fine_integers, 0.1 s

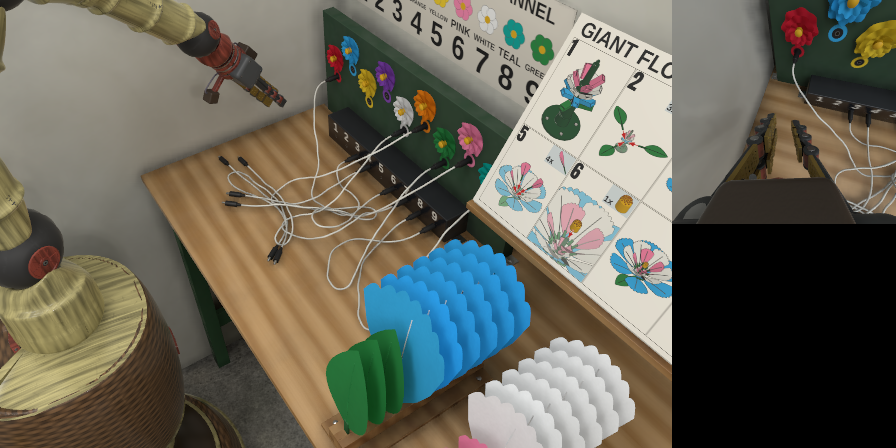R 597 289 145, 56 20 -80, 35 -94 1, 24. Camera 179 -831 919, 32 63 -71, 88 -48 -4
59662,28931,14467,-28406,-5210,-9426,2360

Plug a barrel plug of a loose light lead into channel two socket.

58330,28140,14090,-28047,-6669,-8717,2360
